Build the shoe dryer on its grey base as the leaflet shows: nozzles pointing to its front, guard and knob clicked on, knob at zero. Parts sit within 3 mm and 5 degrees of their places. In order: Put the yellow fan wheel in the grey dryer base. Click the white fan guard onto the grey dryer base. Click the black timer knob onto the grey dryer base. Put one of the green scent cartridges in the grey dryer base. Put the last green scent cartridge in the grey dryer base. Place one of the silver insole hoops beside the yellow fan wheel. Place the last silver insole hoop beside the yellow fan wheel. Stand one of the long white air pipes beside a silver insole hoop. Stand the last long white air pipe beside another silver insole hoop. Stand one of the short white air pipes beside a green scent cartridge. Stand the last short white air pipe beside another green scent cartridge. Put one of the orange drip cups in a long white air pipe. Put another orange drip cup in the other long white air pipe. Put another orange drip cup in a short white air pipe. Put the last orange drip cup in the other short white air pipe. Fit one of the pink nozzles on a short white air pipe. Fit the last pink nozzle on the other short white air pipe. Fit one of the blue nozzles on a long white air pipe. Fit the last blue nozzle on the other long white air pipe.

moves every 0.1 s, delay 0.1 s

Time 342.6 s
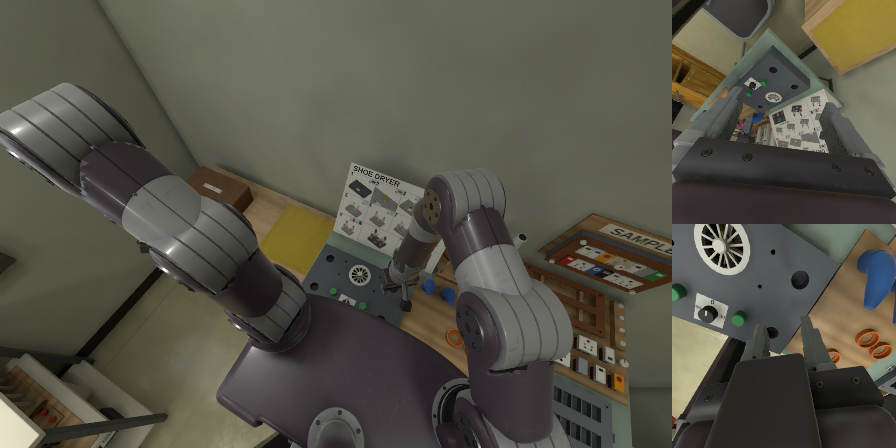C557 R548701319500600500598500521041e548576309 L429656331544590506486500599094e436546307

R541465516500485500500
R544467515500484499500
R545470516500483498500
R545474516500482498500
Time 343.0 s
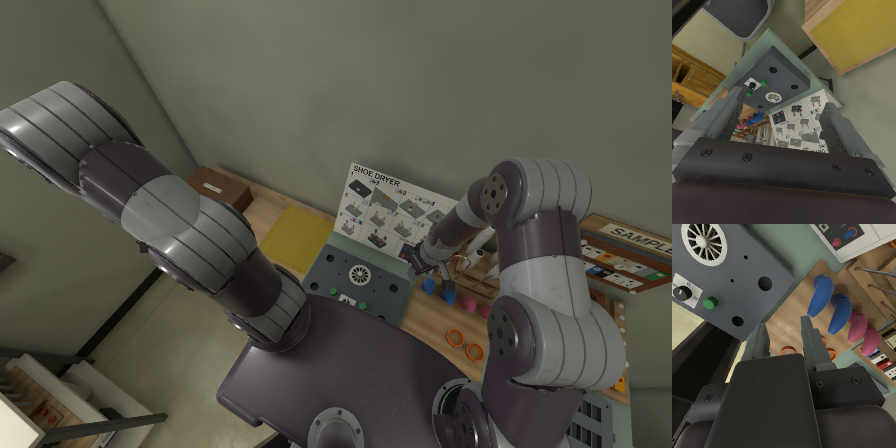C557 R566686327499600501590501543041e563564303 L429655331544590506486500599094e436546307

R545479516499482499500
R543487515499482499500
R542495515500481499500
R540506515501481499500
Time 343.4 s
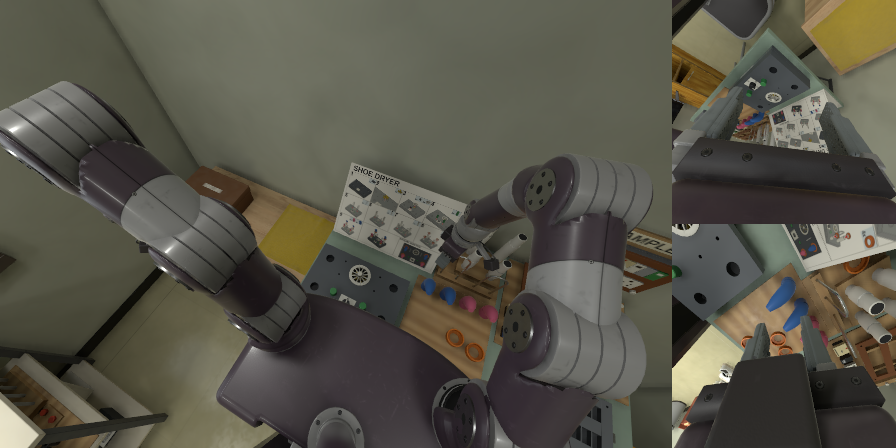C557 R584679334499600500575501567041e574561300 L429655331544590506486500599094e436546307

R538517514500482499500
R537524513500482499500
R534527511501483499500
R525527508501488499500
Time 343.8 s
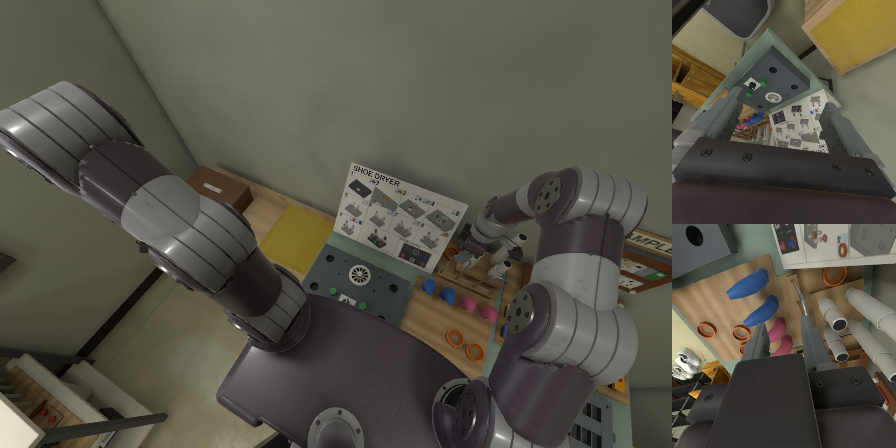C557 R600687340499600499554501584041e584570303 L429655331544590506486500599094e436546307

R515524504501493499500
R507514501
hold
hold
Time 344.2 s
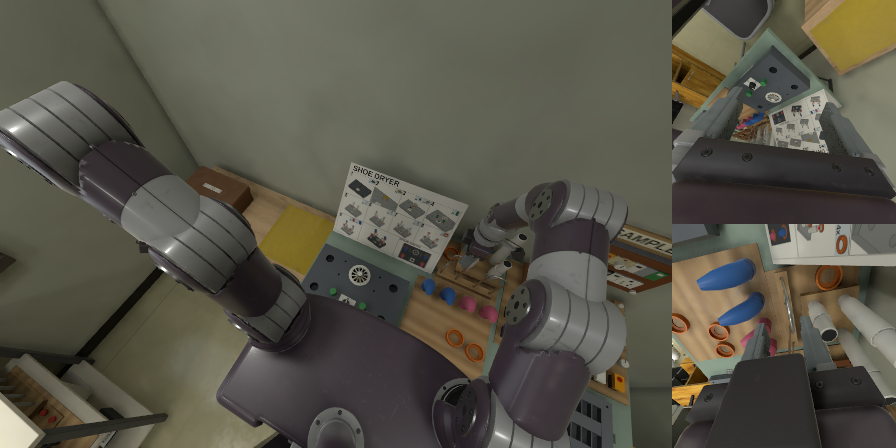C557 R605696342499600500546500589041e589580306 L429655331543590506486500599094e435546307

hold
R502506502
R503513503500499500500
R501516500
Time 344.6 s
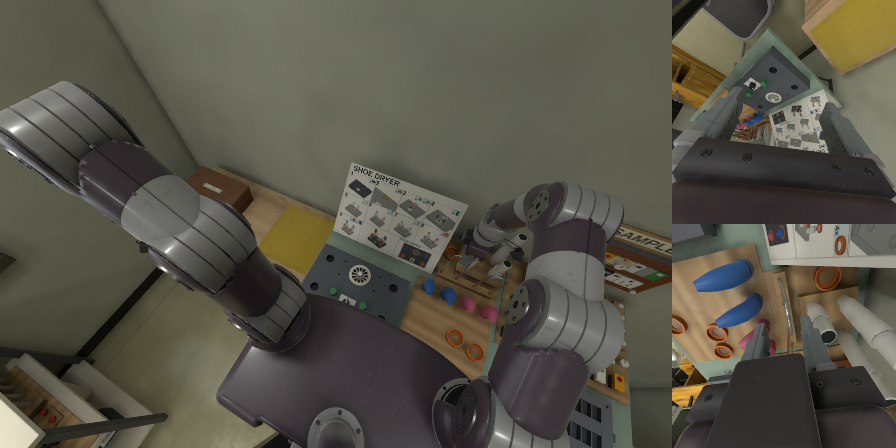C557 R606697343500600500546500589041e589581307 L429656331544590506486500599094e436546307

R499515497
R499512495
R499509496
R500505498
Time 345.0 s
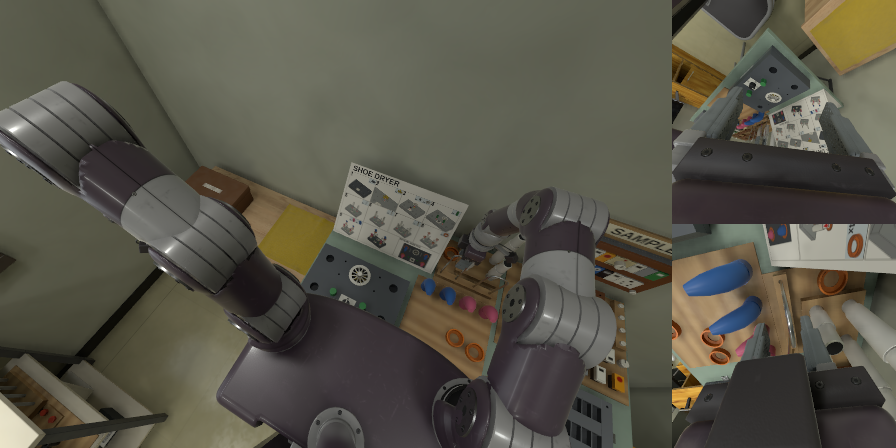C557 R605704342500600500545500589041e590587308 L429656331544590506486500599094e436546307

hold
hold
R500499498500500500460
hold
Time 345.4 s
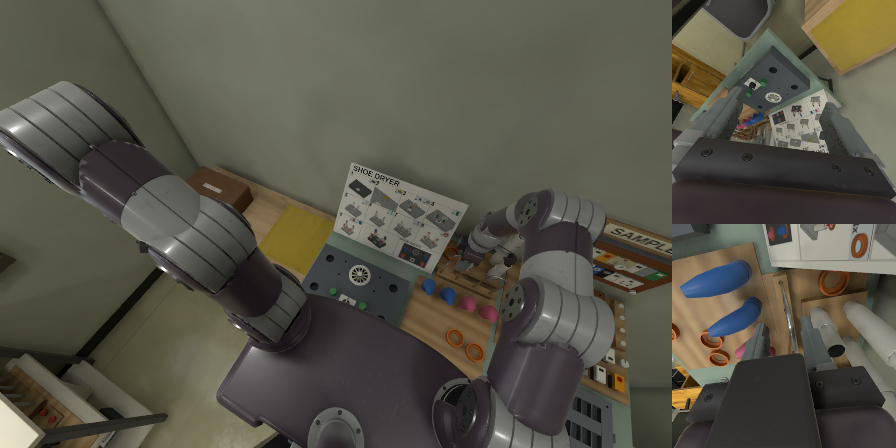C557 R605705342500600500545500589041e590588308 L429656331544590506486500599094e436546307

hold
hold
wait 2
R500486499
R499473499
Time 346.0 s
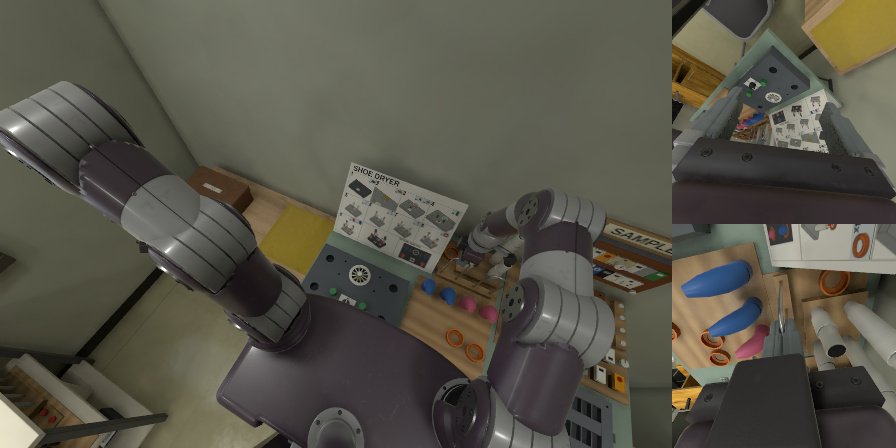C557 R605705342500600500545500589005e590588308 L429656331544590506486500599094e436546307

R494468498500503500500
R487470499500506500500
R477473500500511500500
R468478500500515501500
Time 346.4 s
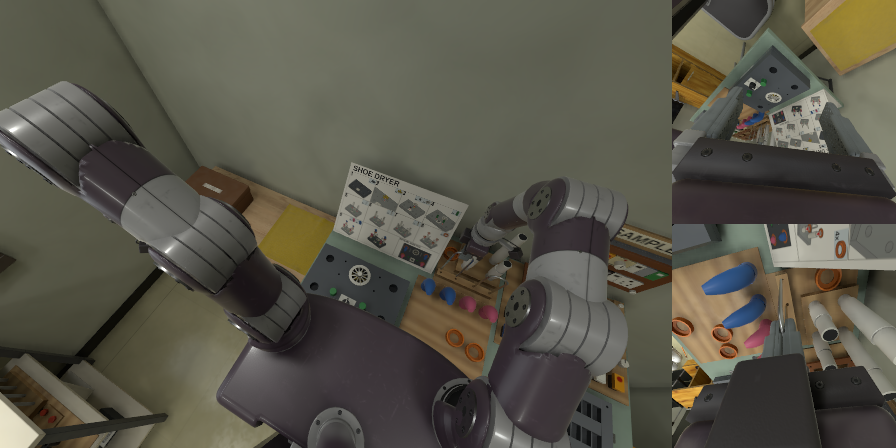C557 R602693342500600501549499587005e587577306 L429655331544590506486500599094e435546307

R464481500500517501500
R463481501499518501500
R462481501499518501500
R461481500500518501500
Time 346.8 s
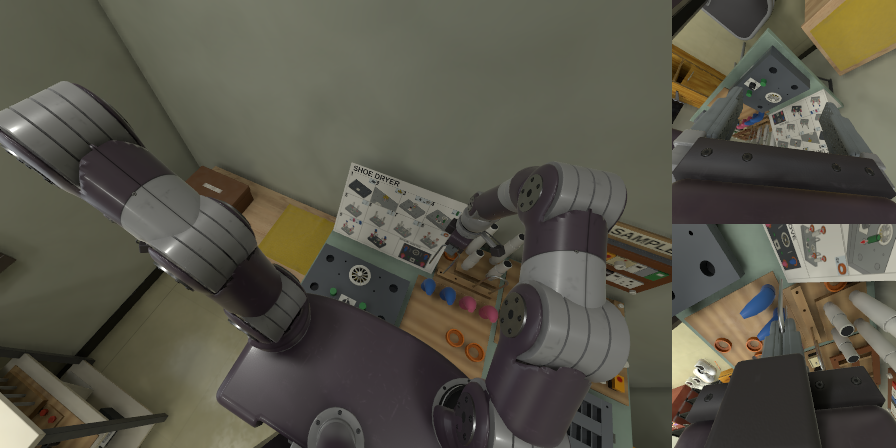C557 R587684343501600500569499572005e577568305 L429656331544590506486500599094e436546307

R461481500500517501500
R460480501500518501500
R460481501500518501500
R460483501500518501500
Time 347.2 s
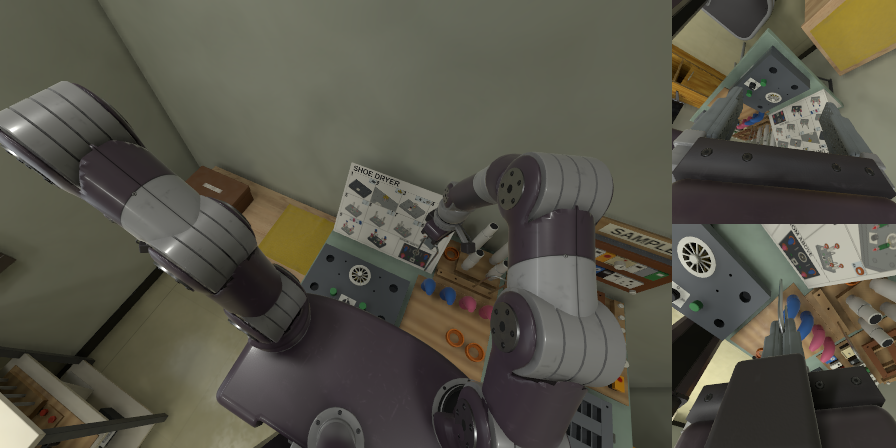C557 R570675344501600500586499551005e565562302 L429656331543590506486500599094e436546307

R460485500500518501500
R461487501500518501500
R461490501500518501500
R461493501500518501500
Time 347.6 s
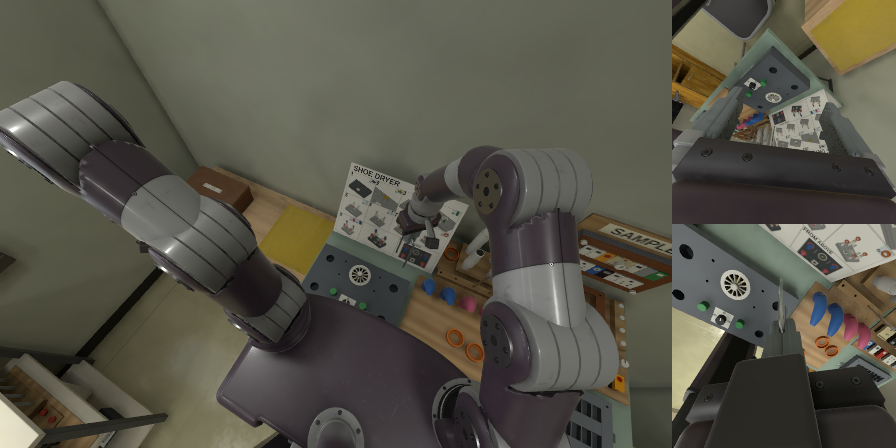C557 R553669345501600500597499525005e555558300 L429656331543590506486500599094e436546307

R461496501500518501500
R461500501500517501500
R462506501500517501500
R462513501501518501500
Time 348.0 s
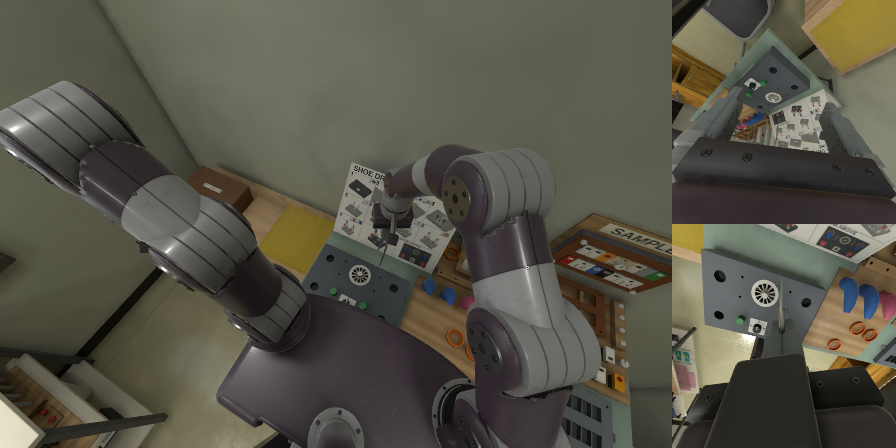C557 R536667346501600500600499499005e545558300 L429655331543590506486500599094e436546307

R463521501501518501500
R464528501500518501500
R465532501500517501500
R468532501501516501500
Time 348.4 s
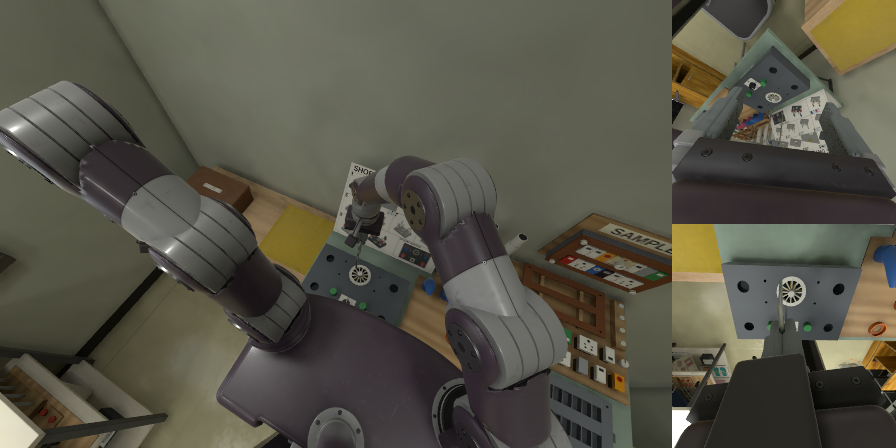C557 R519676346501600499596499471005e535567303 L429655331543590506486500599094e436546307

R478530500501511501500
R488525499501506501500
R496514499
hold
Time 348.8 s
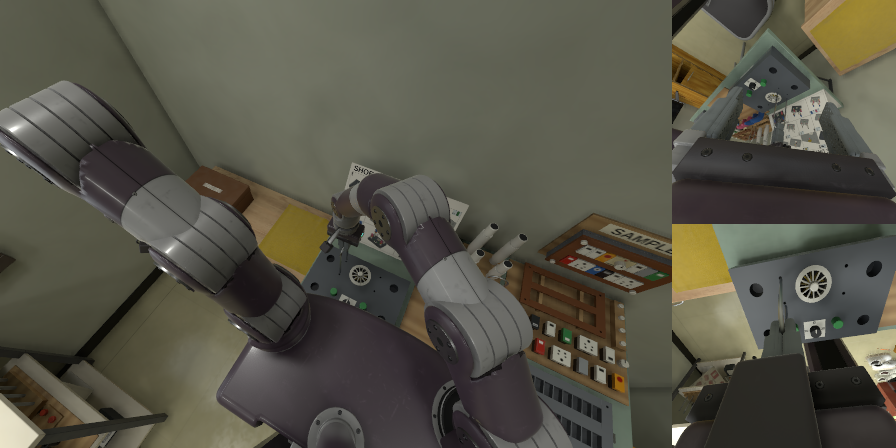C557 R509689347501600500589499455005e528578306 L429656331544590506486500599094e437545307

hold
hold
hold
R501501499
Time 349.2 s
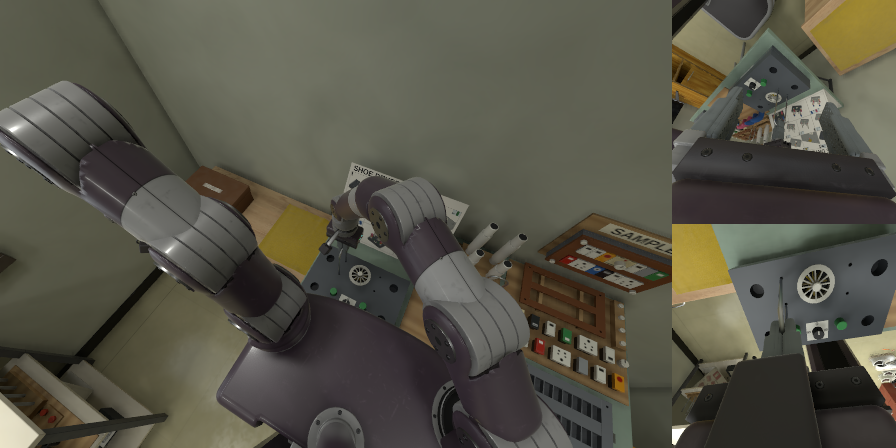C557 R509690347500600500589500455005e528579306 L429655331544590506486500599094e436545307

R501502499
R501504499
R501505499
R501504499
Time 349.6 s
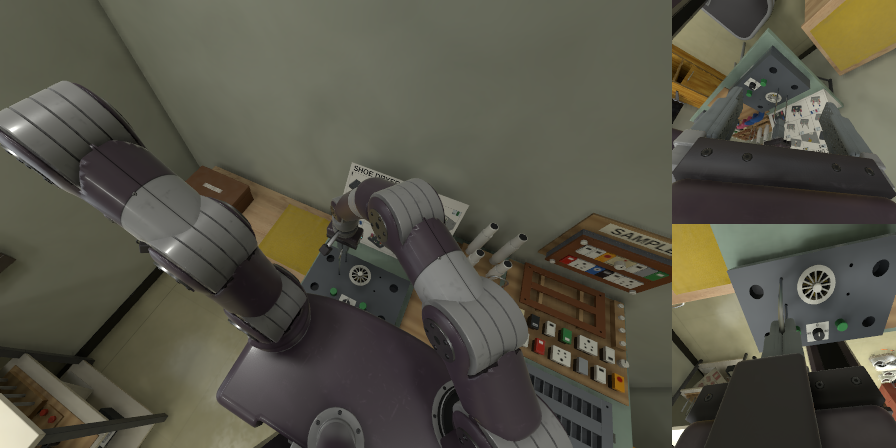C557 R509692347500600500589500455005e528580307 L429655331544590506486500599094e436545307

R501504499
R501505499
R501505499
R501505499
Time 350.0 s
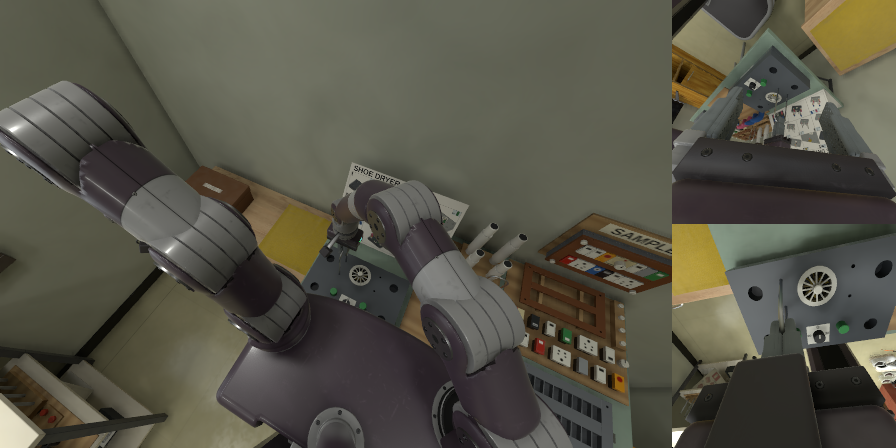C557 R509694347501600500589500455005e528582307 L429655331544590506486500599094e436545307

R500504499
R500504499
R501505499
R501505499
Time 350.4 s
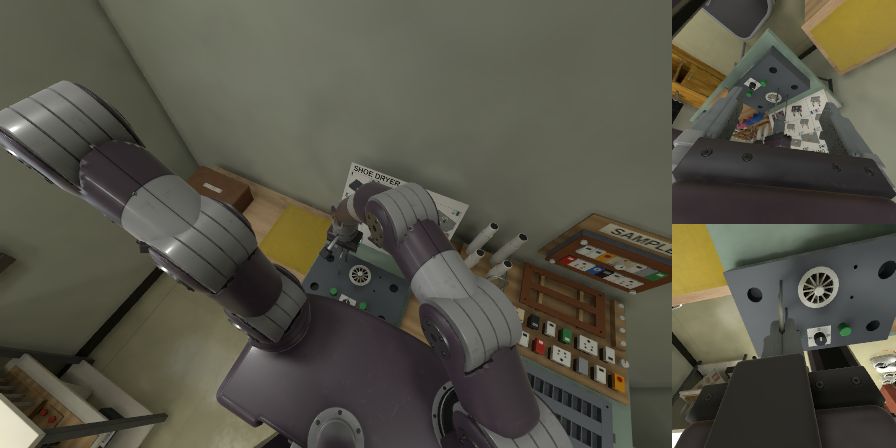C557 R509697347500600500589500455005e527584308 L429655331544590506486500599094e436545307

R501505499
R500504499
R500504499
R501505499
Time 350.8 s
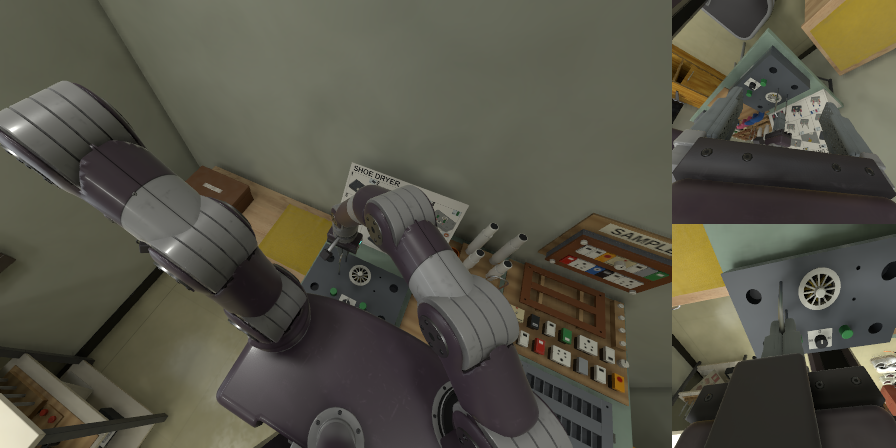C557 R509699347500600500589500455005e527586308 L429655331544590506486500599094e436545307

R501505499
R501504499
R501499499
hold
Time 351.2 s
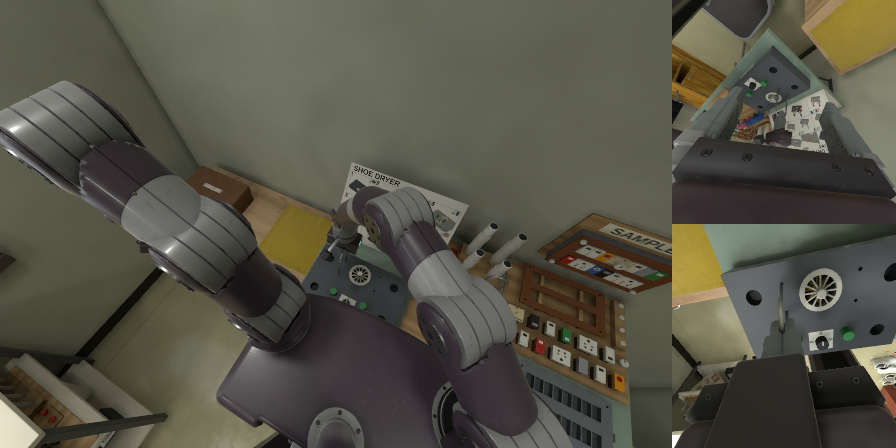C557 R509700347500600500589500455005e527587309 L429656331544590506486500599094e436546307

hold
hold
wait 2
R501499498500500500525
hold
